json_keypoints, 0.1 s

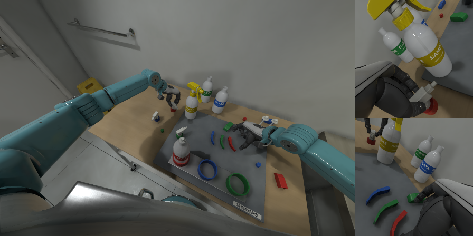R 448 -210 903, -5 21 -98, 97 23 0, 54, tips 15 0 125, 15 95 126, 6 44 74. L 610 136 903, -4 0 -100, -71 70 3, 13, tips 15 -31 124, 20 -60 125, 4 -58 125. Base. Camera 129 15 1397, 61 12 -78, 20 -98 0
{"right": {"points": [454.0, -235.7, 1020.4, 412.0, -218.8, 903.1, 484.3, -201.5, 903.4], "thumb": [14.8, -0.1, 124.7], "index": [14.9, 94.8, 125.6], "middle": [6.3, 43.5, 74.3]}, "left": {"points": [615.0, 135.4, 1022.9, 598.6, 147.2, 903.5, 622.3, 123.9, 902.6], "thumb": [14.9, -30.9, 124.3], "index": [20.5, -59.8, 125.1], "middle": [3.8, -58.4, 125.3]}, "base": [0.0, 0.0, 0.000]}

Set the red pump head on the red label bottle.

{"right": {"points": [453.4, -234.2, 1014.5, 403.5, -221.3, 896.9, 492.0, -198.6, 897.3], "thumb": [14.8, -11.4, 123.5], "index": [14.9, 105.3, 123.9], "middle": [6.3, 43.5, 74.2]}, "left": {"points": [614.9, 135.4, 1023.1, 603.2, 142.6, 903.5, 617.4, 128.5, 902.9], "thumb": [15.3, -42.6, 121.0], "index": [20.6, -53.8, 123.3], "middle": [4.2, -53.1, 123.1]}}
